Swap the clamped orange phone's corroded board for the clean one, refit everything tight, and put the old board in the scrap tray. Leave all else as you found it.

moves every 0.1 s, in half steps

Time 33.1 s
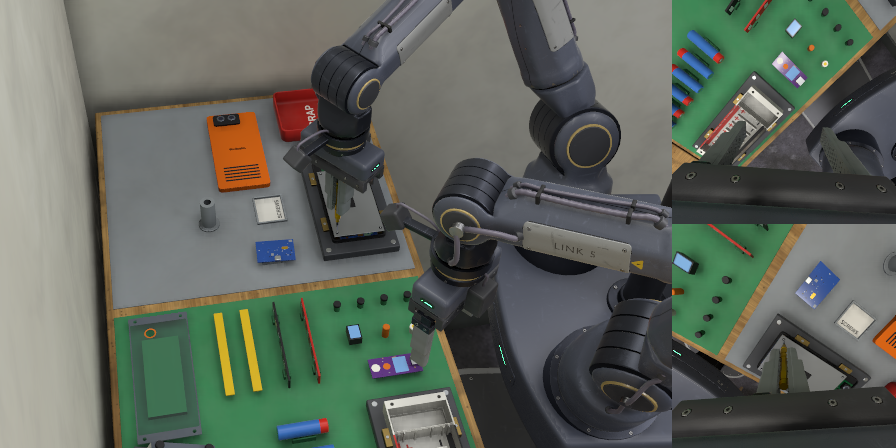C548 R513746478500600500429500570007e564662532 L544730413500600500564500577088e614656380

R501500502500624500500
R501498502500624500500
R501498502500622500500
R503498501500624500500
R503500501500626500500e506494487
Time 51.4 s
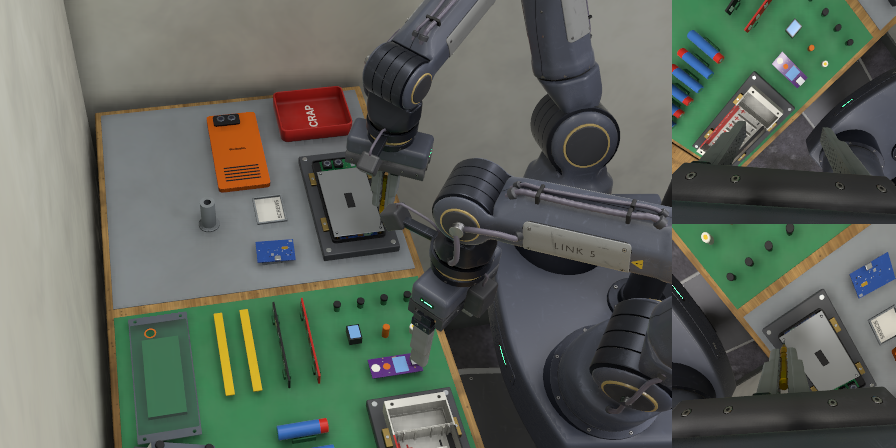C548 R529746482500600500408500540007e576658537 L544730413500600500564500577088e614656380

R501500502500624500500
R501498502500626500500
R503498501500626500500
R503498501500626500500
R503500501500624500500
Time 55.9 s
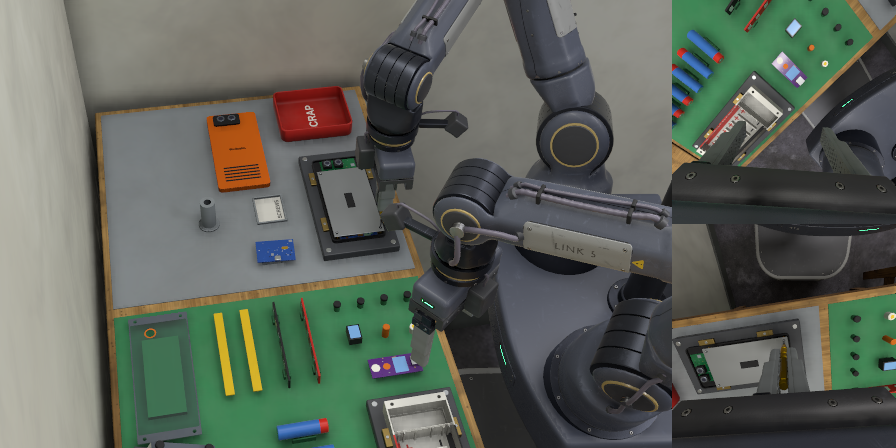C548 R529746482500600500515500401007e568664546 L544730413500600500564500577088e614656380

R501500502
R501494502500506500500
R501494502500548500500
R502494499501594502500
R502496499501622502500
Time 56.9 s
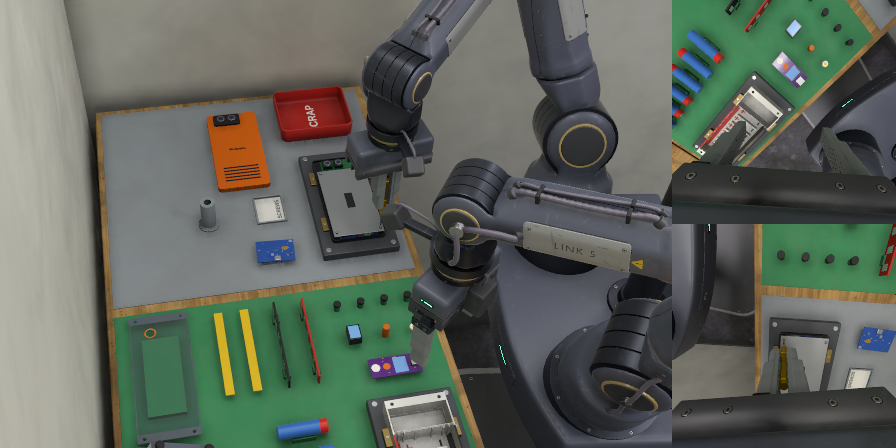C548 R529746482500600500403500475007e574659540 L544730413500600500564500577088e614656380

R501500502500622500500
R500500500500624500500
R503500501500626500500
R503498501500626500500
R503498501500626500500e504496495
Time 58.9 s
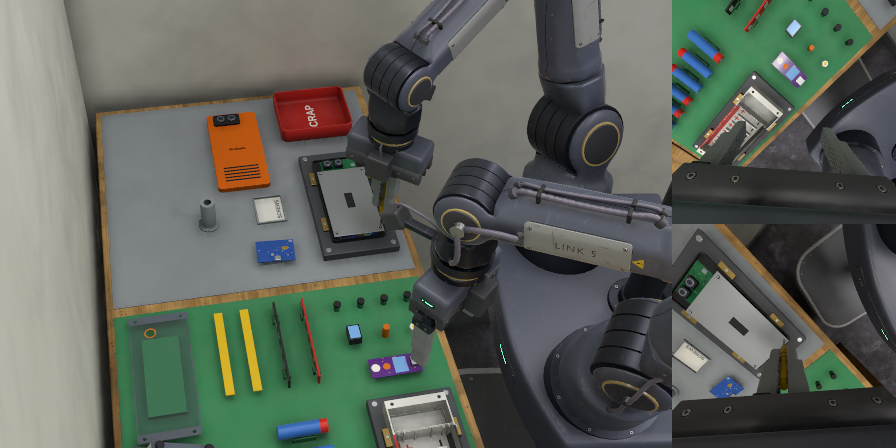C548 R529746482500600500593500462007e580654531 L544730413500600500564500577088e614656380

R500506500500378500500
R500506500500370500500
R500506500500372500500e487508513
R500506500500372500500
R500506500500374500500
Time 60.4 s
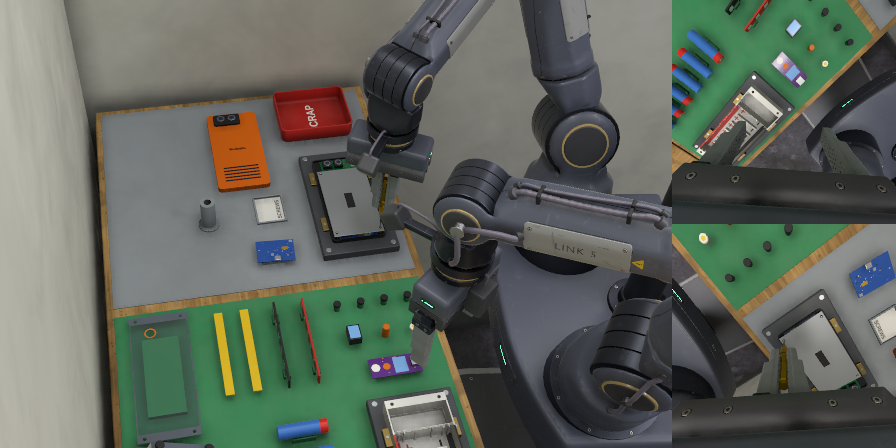C548 R529746482500600500402500520007e574659539 L544730413500600500564500577088e614656380

R501506502500370500500
R502506503500370500500
R502506503500374500500
R501506502501374502500
R501506502501372502500e477518520
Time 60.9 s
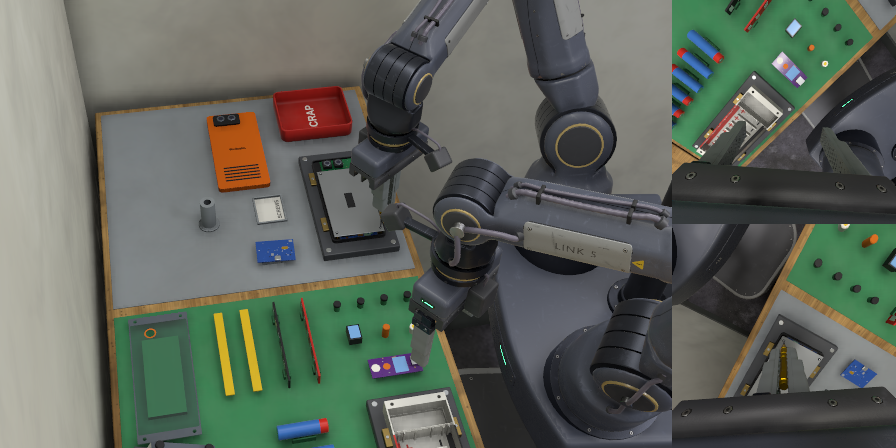C548 R529746482500600500440500420007e571661542 L544730413500600500564500577088e614656380

R502506503500372500500
R499506503500380500500
R499506503500420500500
hold
hold
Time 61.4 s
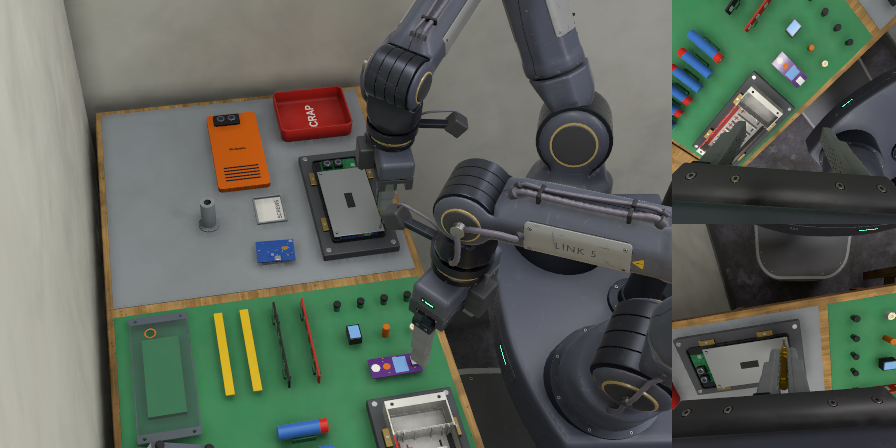C548 R529746482501600500514500401007e567665546 L544730413500600500564500577088e614656380

hold
hold
R501500502
R501494502501506502500
R501494502501548502500
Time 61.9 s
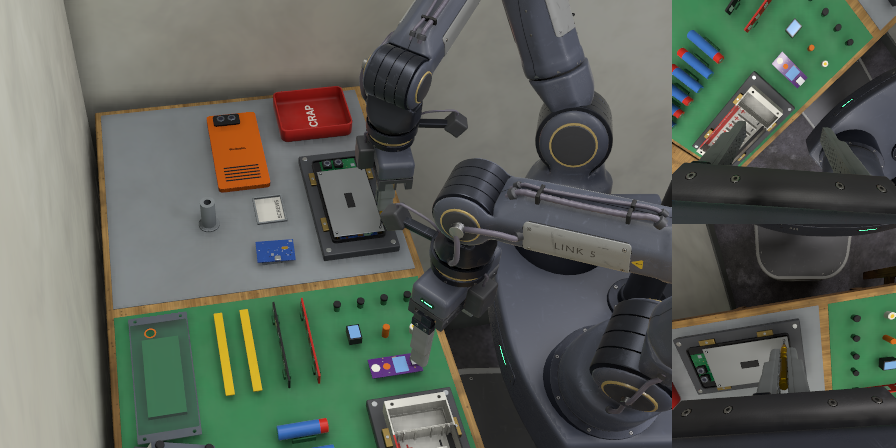C548 R529746482501600500513500401007e568665546 L544730413500600500564500577088e614656380

R502494499498594501500
R502496499498620501500
R502498499500626500500
R503500501500624500500
R500498500500626500500
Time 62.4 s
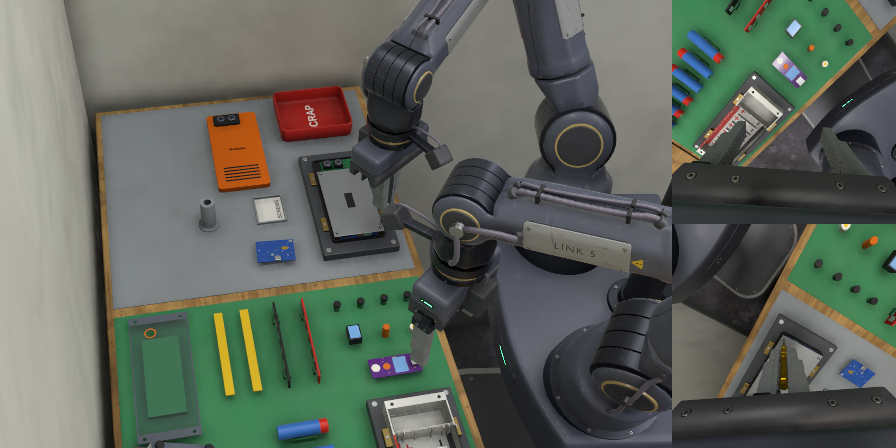C548 R529746482500600500424500435007e573661542 L544730413500600500564500577088e614656380

R501498502500624500500
R500498500500622500500
R503500501500624500500
R502500499500626500500
R501500502500624500500
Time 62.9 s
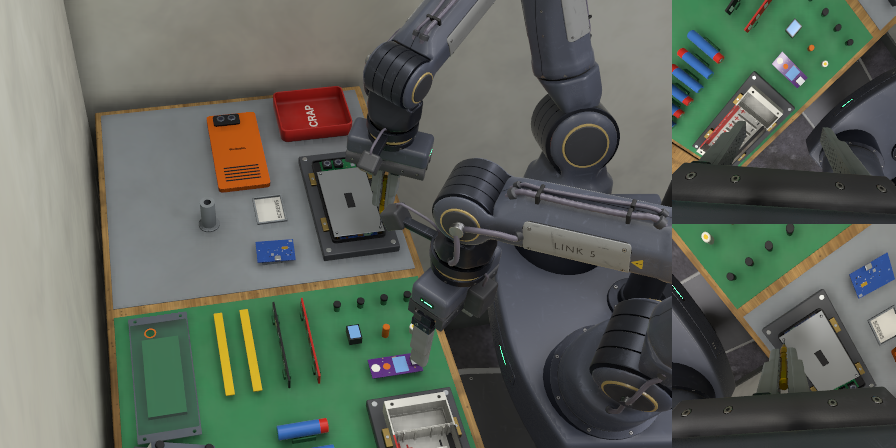C548 R529746482500600500404500529007e576658538 L544730413500600500564500577088e614656380

R501498502500624500500
R503498501500624500500
R502498499500626500500
R501498502500624500500e502498496
R501498502500626500500
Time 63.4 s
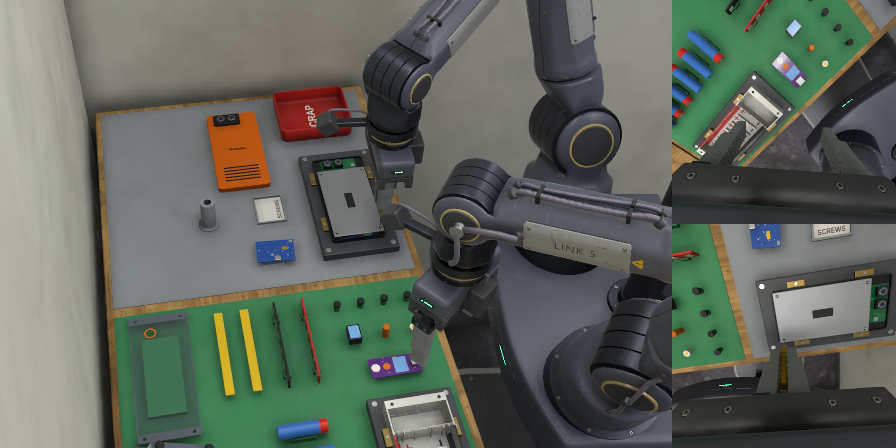C548 R529746482500600500496500600007e577657535 L544730413500600500564500577088e614656380

R501500502500624500500
R503500501500624500500
R503498501500626500500
R503498501500626500500
R503498501498624501500
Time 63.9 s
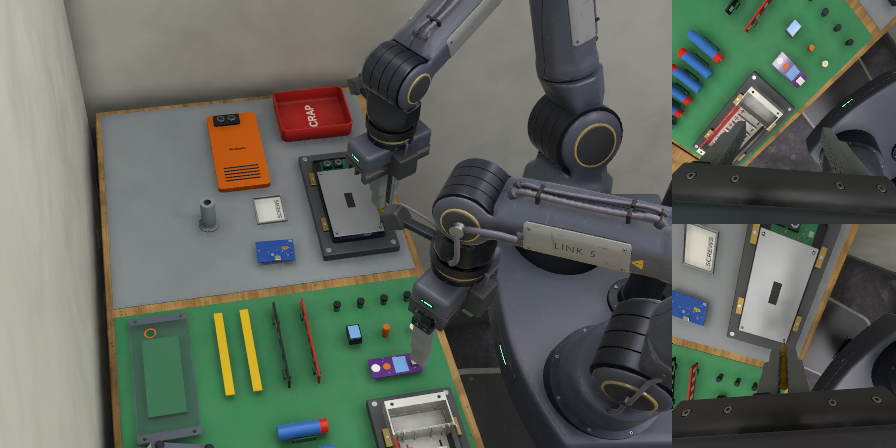C548 R529746482501600500588499548007e579656533 L544730413500600500564500577088e614656380

R503500501500626500500
R503500501500622500500
R503500501500616500500
R503504501501574502500
R503510501501524502500
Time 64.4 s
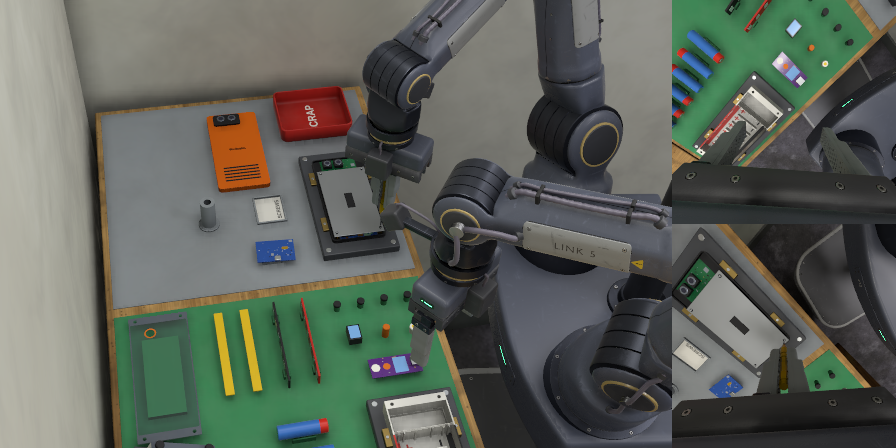C548 R529746482500600500588500453007e581655531 L544730413500600500564500577088e614656380

R501508502500456500500
R501506502500404500500
R501506502500380500500
R501506502500376500500
R501506502500372500500
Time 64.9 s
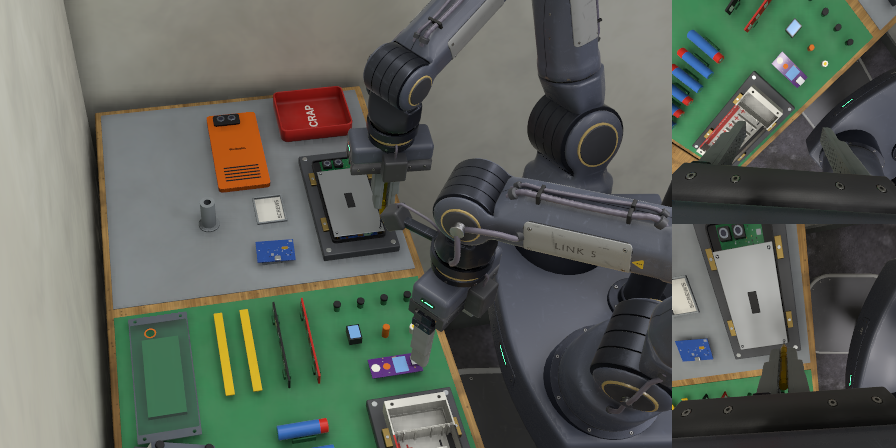C548 R529746482500600500597500526007e580655532 L544730413500600500564500577088e614656380

R500506500502372499500e484508513
R500506500502370499500
R501506502500372500500
R501506502500372500500
R501506502500370500500
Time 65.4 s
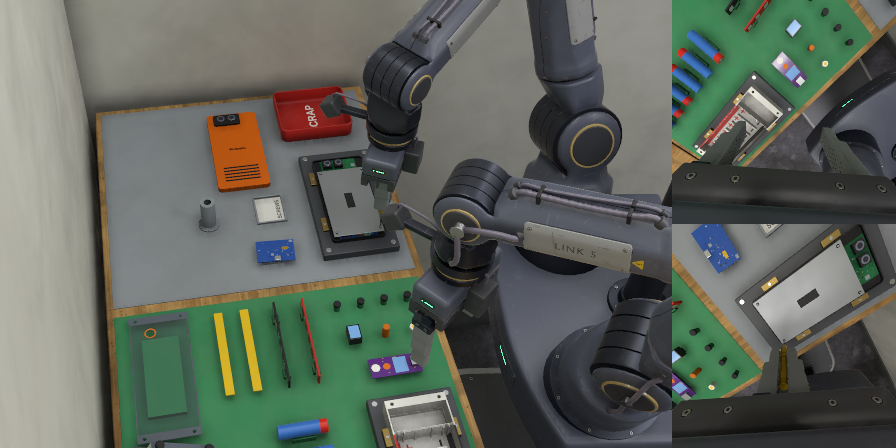C548 R529746482500600500518500598007e577657535 L544730413500600500564500577088e614656380

R501506502500374500500
R503506501500372500500
R503506501501374502500
R503506501501374502500
R501506502500372500500
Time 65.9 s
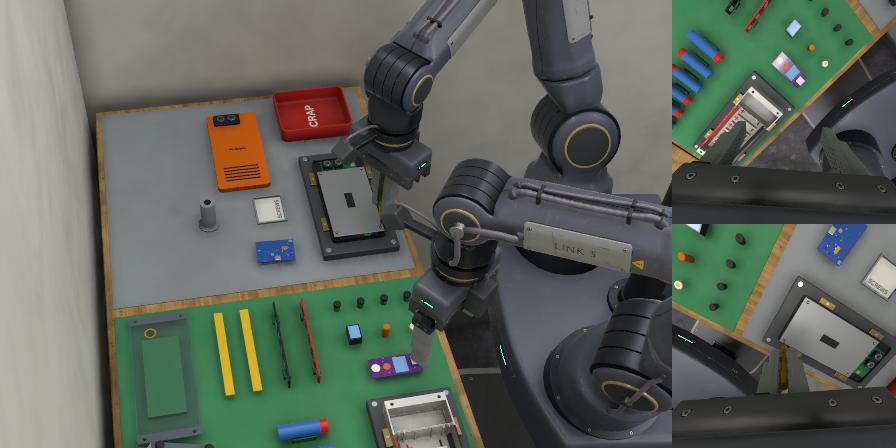C548 R529746482500600500427500568007e576658538 L544730413500600500564500577088e614656380

R501506502500374500500e479512516
R501506502500374500500
R503506501500372500500
R503506501500370500500
R503506501500372500500
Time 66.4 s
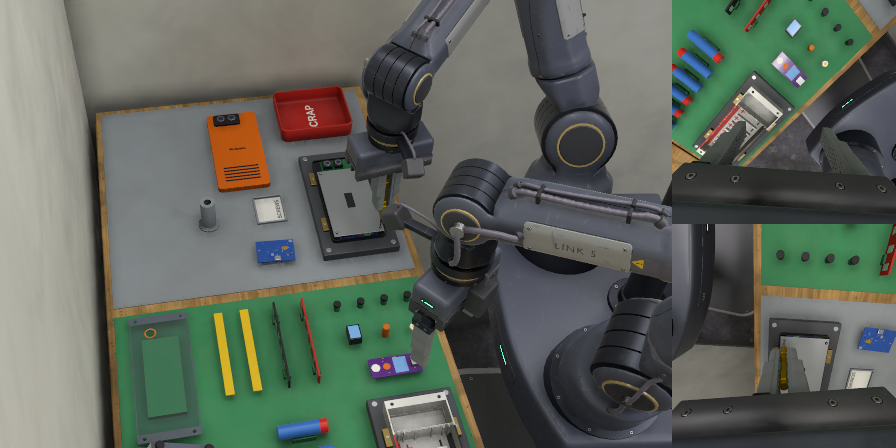C548 R529746482500600500411500454007e572661541 L544730413500600500564500577088e614656380

R502506503500372500500
R502506503500372500500
R502506503500370500500
R501506502500380500500e476524521
R501506502500422500500
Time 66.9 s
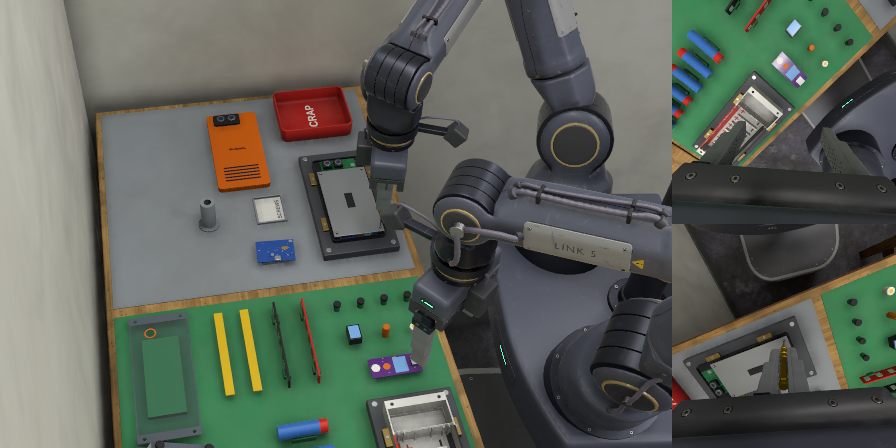C548 R529746482500600500501500400007e568664546 L544730413500600500564500577088e614656380

hold
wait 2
R501502502
R501500502
R496500505
R489498509501500502500
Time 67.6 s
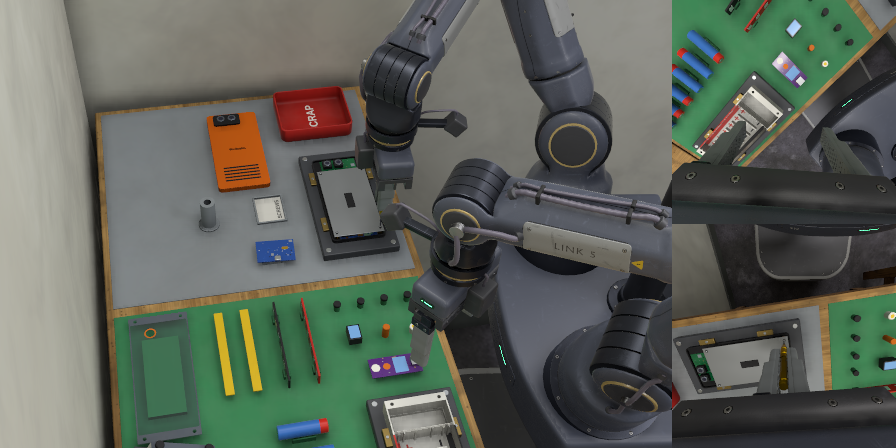C548 R529746482501600500514500401007e567665547 L544730413500600500564500577088e614656380

R492488510500516500500
R497478509500536500500
R498478511501570502500
R498484516501598502500
R498490518500612500500
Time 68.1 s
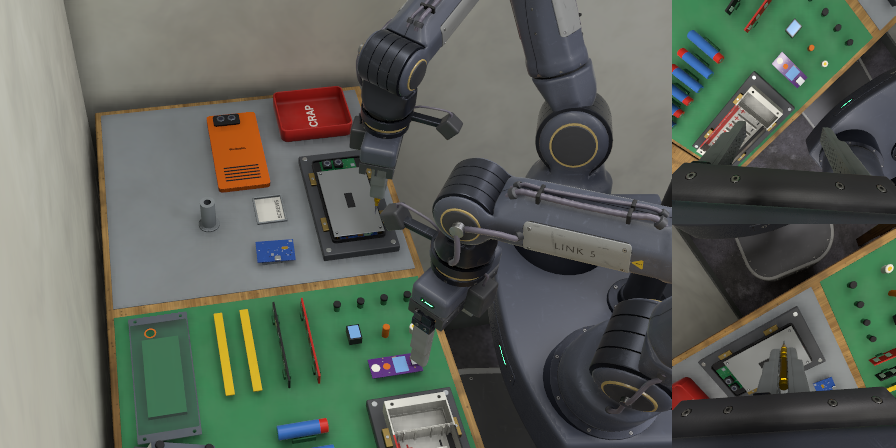C548 R527743485500600500469500405007e572662545 L544730413500600500564500577088e614656380

R496494519498616501500
R496496519500616500500
R498498518500614500500
R498498518500616500500
R498498518500614500500
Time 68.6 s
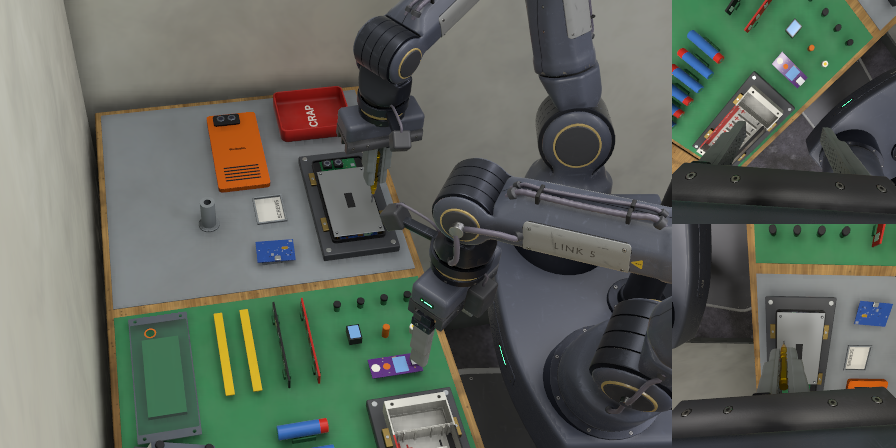C548 R526742490500600500402500479007e579659543 L544730413500600500564500577088e614656380

R497498521500614500500
R497500521500618500500
R498500518500616500500
R497500517502612499500
R496500519500616500500
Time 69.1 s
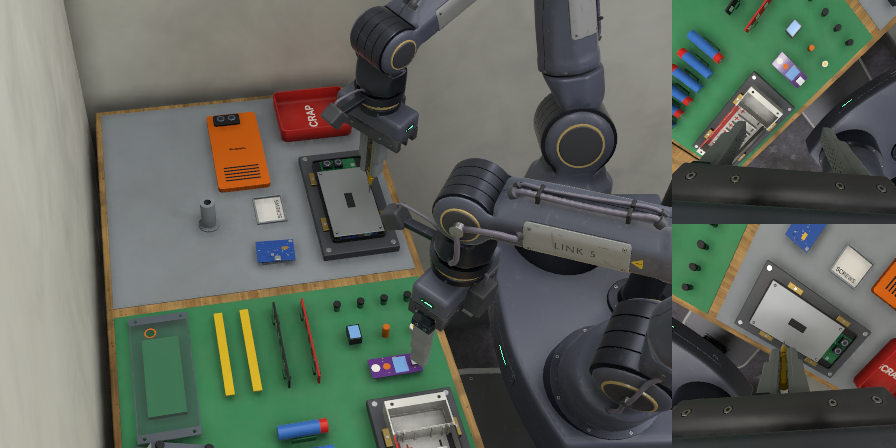C548 R525742495500600500431500572007e582657541 L544730413500600500564500577088e614656380

R497502521500618500500
R498502518500614500500
R498502518500614500500
R498500518500616500500
R498500518500616500500
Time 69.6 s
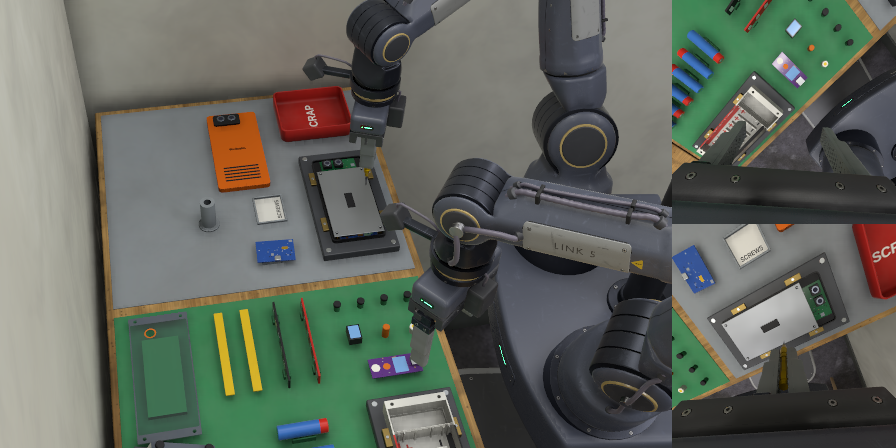C548 R524743500500600500527500596007e585657540 L544730413500600500564500577088e614656380

R496502519500618500500
R496502519500618500500
R498502518500616500500
R498502518500616500500
R498502518500616500500
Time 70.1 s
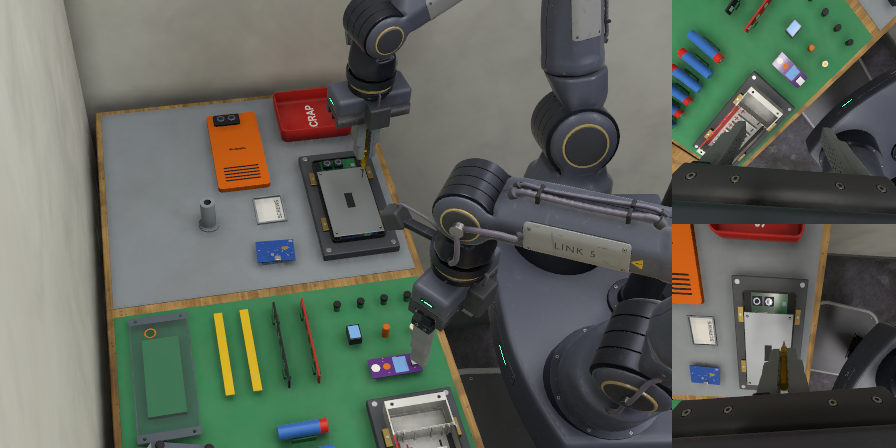C548 R522744505500600500597500524007e586656540 L544730413500600500564500577088e614656380

R498502518500614500500e501500504
R497504521500616500500
R497504521500614500500
R498502516501596502500
R499500510503574501500
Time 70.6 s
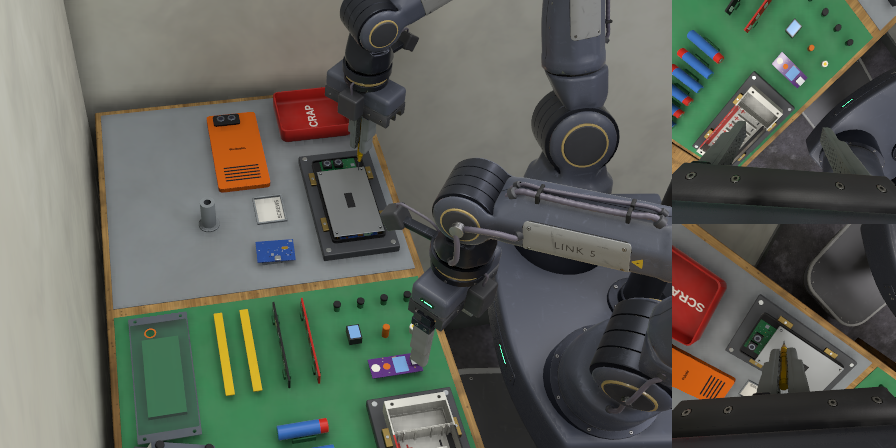C548 R521745509500600499579499439007e587656540 L544730413500600500564500577088e614656380

R502500506500540500500
R501500502500514500500
hold
R502498499500500500500
R503498501
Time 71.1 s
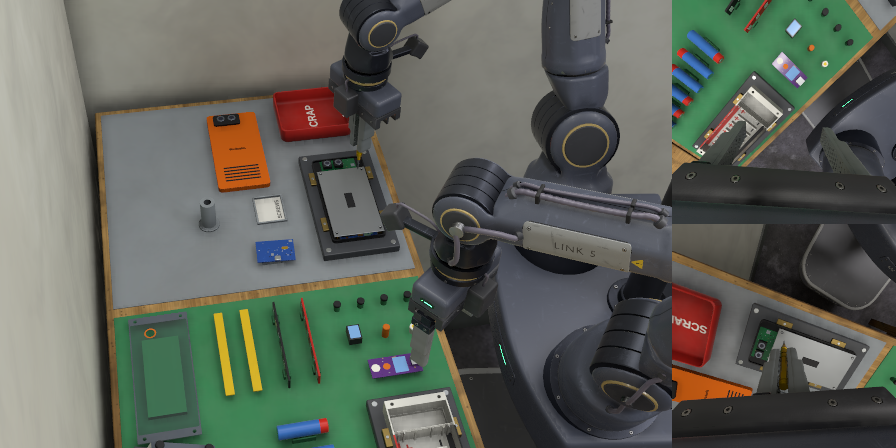C548 R521745510500600500561500421007e587656540 L544730413500600500564500577088e614656380

R507502507
R511506512
R511506512
R507504507
R505506504
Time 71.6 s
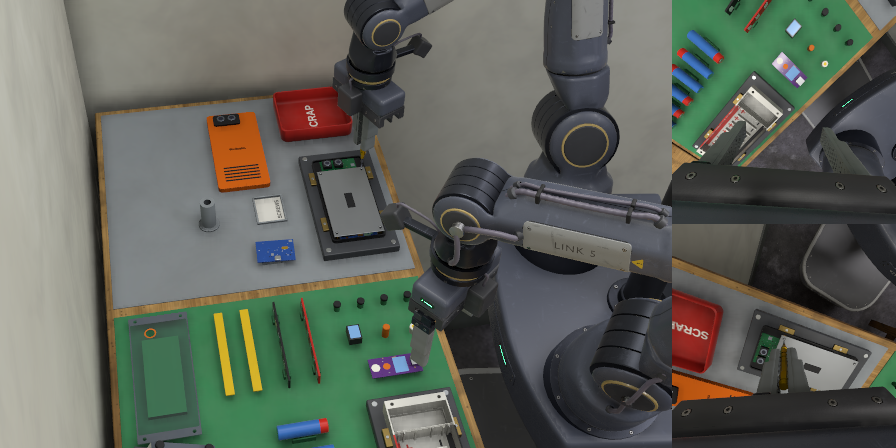C548 R523746513500600500561500421007e589656540 L544730413500600500564500577088e614656380

R503510501500492500500
R502508499500450500500
R500506500500404500500
R500506500500380500500
R500506500500374500500
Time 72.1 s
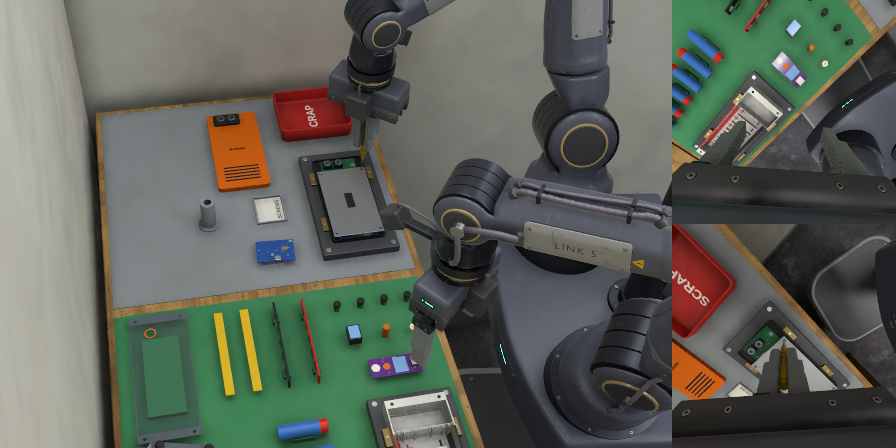C548 R523747513500600500594500465007e588656540 L544730413500600500564500577088e614656380

R500506500500374500500
R500506500500374500500
R500506500500372500500
R501506502500376500500
R503506501500374500500
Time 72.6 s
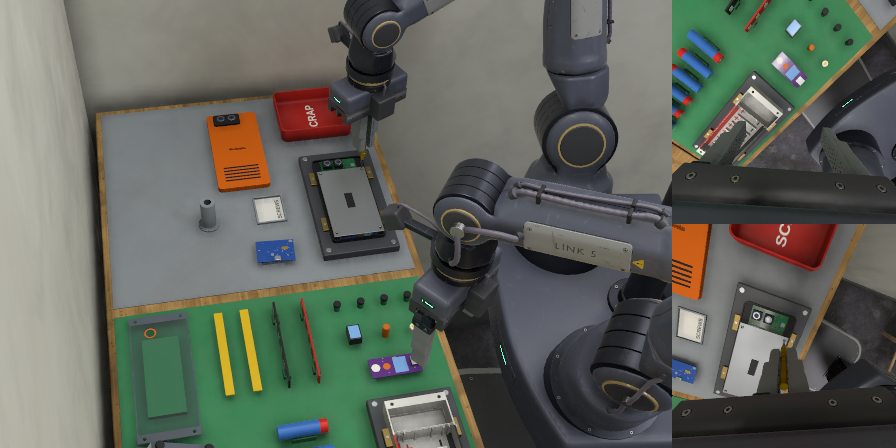C548 R522747513500600500573500568007e588656541 L544730413500600500564500577088e614656380

R503506501500372500500
R503506501502374499500
R503506501502372499500
R503506501502374499500
R503506501500372500500
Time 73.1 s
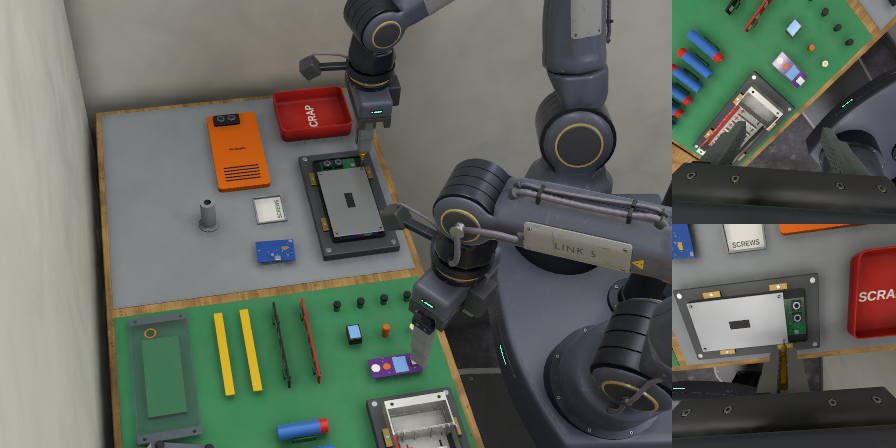C548 R522747512500600500470500595007e588656542 L544730413500600500564500577088e614656380

R503506501500372500500
R501506502500374500500e495506511
R501506502503374501500
R501506502501372502500
R501506502501372502500
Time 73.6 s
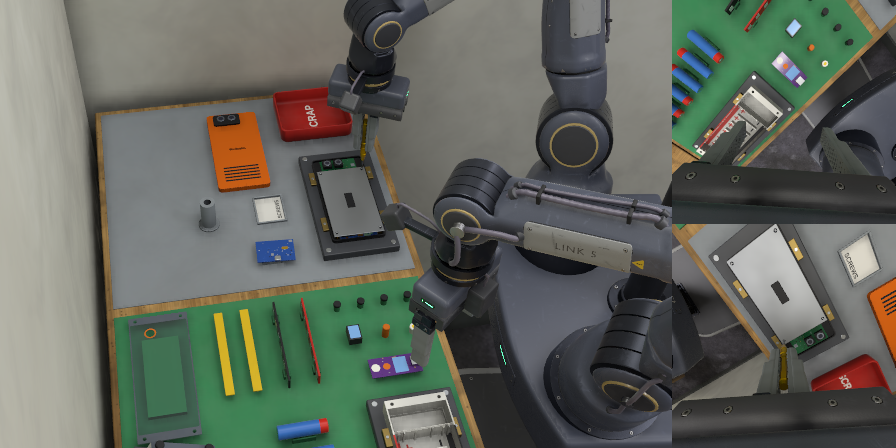C548 R523747512500600500401500515007e587657544 L544730413500600500564500577088e614656380

R501506502500372500500
R501506502500374500500
R501506502501374502500
R501506502501372502500
R501506502501382502500
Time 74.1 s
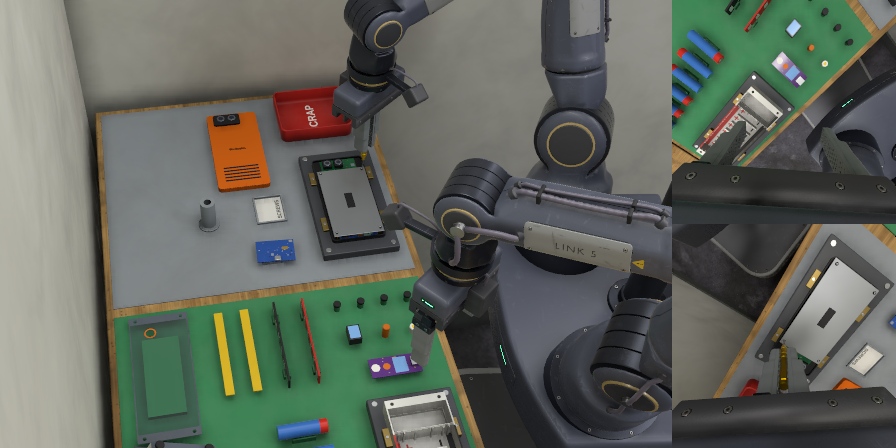C548 R523747512500600500444500417007e587658545 L544730413500600500564500577088e614656380

R501506502500422500500
R501506502498470501500
hold
hold
R500500500
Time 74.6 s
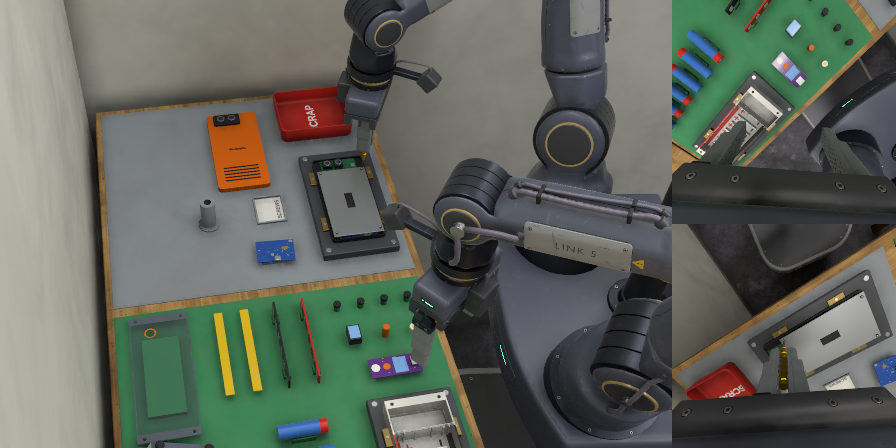C548 R523747512500600499475499403007e587658545 L544730413500600500564500577088e614656380

R500494500501508502500
R500494500501550502500
R502494499500594500500
R502498499500620500500
R500498500500622500500
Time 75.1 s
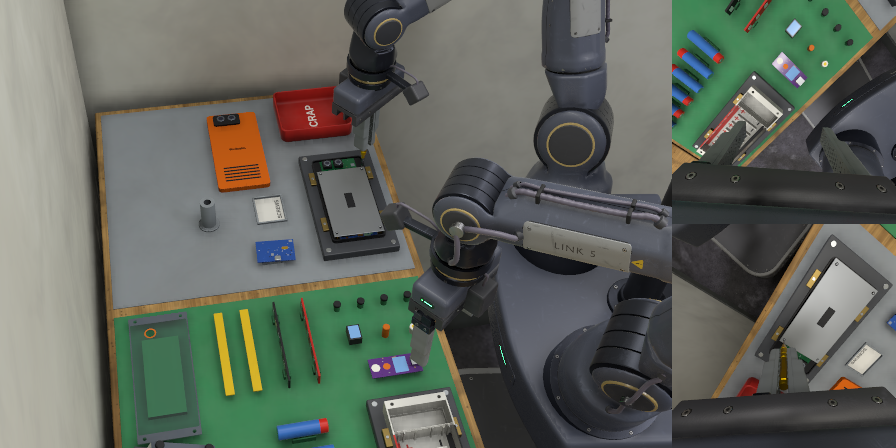C548 R523746512500600500428500431007e588657544 L544730413500600500564500577088e614656380

R500498500500626500500
R502498499500624500500
R502500499500626500500
R500500500500626500500
R500498500500626500500
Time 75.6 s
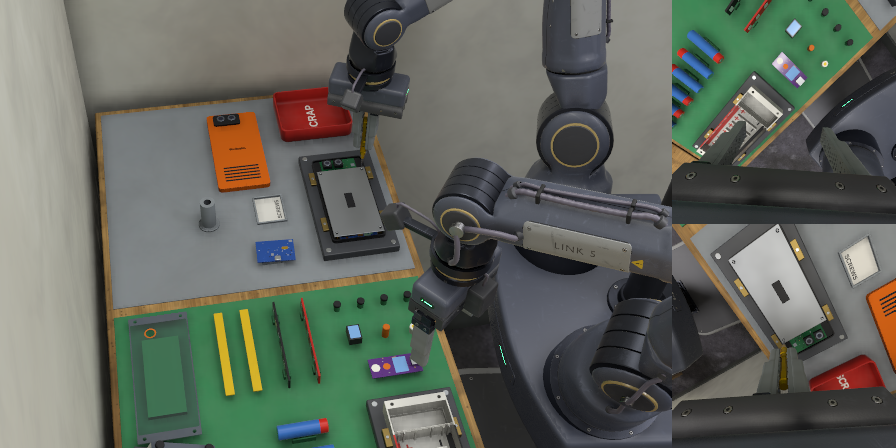C548 R522746512500600500406500535007e588657543 L544730413500600500564500577088e614656380

R500498500500626500500
R503498501500624500500
R503500501500626500500
R503500501500626500500
R501500502500624500500
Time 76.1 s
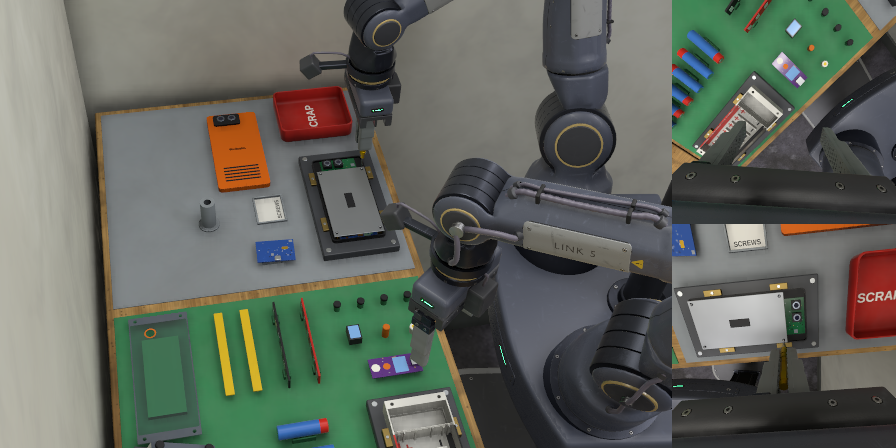C548 R522746513500600500490500600007e588656542 L544730413500600500564500577088e614656380

R501498502500626500500
R503498501500626500500
R503498501500626500500
R503498501500626500500
R502498499500624500500
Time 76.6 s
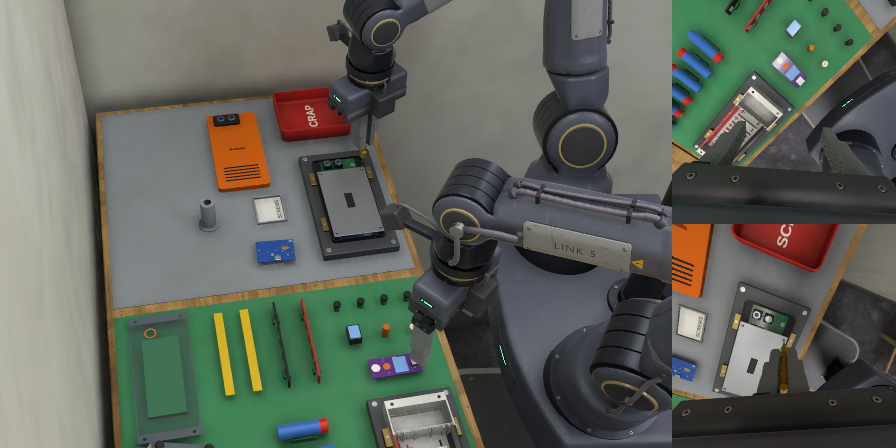C548 R522746513500600500585500552007e588656541 L544730413500600500564500577088e614656380

R503500501500626500500
R503500501500624500500
R503498501501628502500e501500504
R502498499501624502500
R503500501500616500500
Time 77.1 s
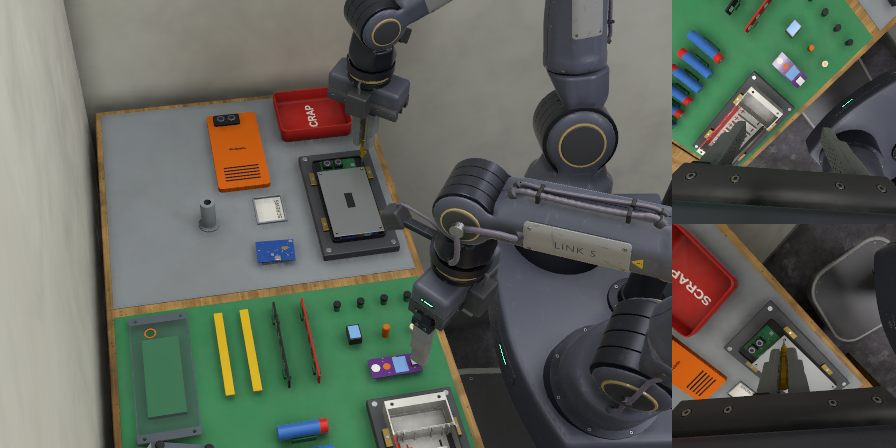C548 R523746513500600500584500446007e588656541 L544730413500600500564500577088e614656380

R503506498500576500500
R502510499500522500500
R503508501500456500500
R501506502500404500500
R501506502500378500500
